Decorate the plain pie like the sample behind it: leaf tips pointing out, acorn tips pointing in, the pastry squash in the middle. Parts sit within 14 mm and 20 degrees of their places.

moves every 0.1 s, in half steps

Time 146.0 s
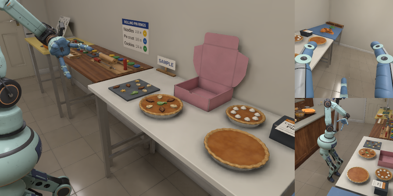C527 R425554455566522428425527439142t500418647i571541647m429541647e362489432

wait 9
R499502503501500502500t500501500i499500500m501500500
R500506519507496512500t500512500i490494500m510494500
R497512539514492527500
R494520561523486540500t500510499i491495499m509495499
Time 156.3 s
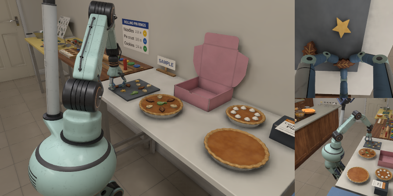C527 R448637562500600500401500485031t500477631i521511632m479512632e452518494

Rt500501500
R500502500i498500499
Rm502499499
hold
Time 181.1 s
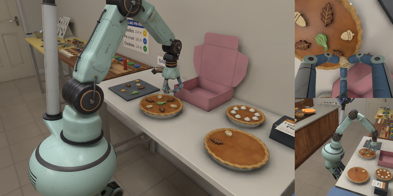C527 R533621507499600501568500574025t500480632i518510632m482510632e480504460

R569506392499528498500
R570504391499530498500
R569504389497530499500
R568506390497528499500
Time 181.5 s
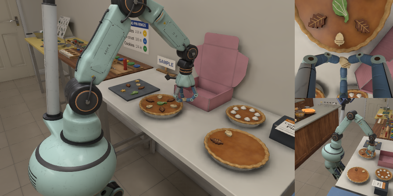C527 R547622484500600501582500557025t500480632i518510632m482510632e485504453

R570506391499528498500
R571504393499528498500
R570504391497528499500
R569504392497528499500
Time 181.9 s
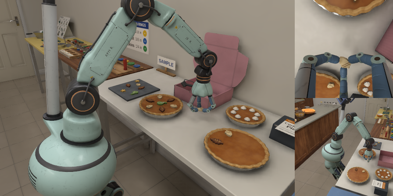C527 R561623463500600501591500541025t500480632i518510632m482510632e493507446

R570502391499528498500
R569502389499526498500
R569502389500524500500
R569502392500522500500
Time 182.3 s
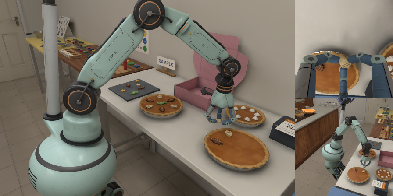C527 R576623439500600501598500522025t500480632i518510632m482510632e503513436

R569502392497520499500
R569502392497520499500i497497499m503498499
R566506396499518498500
R558516410499514498500
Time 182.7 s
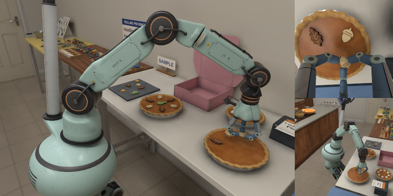C527 R591624415499600501600501506024t500480632i518509632m482509632e514524425

R544526430499510498500
R527532459i497499498
R512534486499502498500
R503522498t500501500i499500500m501500500
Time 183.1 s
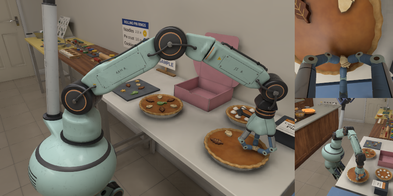C527 R599630403500600501600500500023t500480632i518509632m482509632e520533420

Rt500499500i501501500m499501500
Rt500496500i503502500m497502500
Rt500494500i505503500m495503500
Rt500496500
